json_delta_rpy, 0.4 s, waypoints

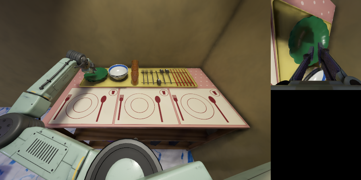R 898 160 97, 63 -5 -78, 77 -6 63, 12. Base. Head -14 47. Camera 234 -19 522, 66 -16 -73, -24 -97 0

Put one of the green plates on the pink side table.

{"arm": {"position": {"x": -80.9, "y": 7.9, "z": -10.8}, "rotation": {"roll": -0.1, "pitch": 1.5, "yaw": -0.3}}, "base": {"forward": -0.1, "left": 0.0, "turn_left": 0.0}, "head": {"pan": -0.1, "tilt": 0.0}}
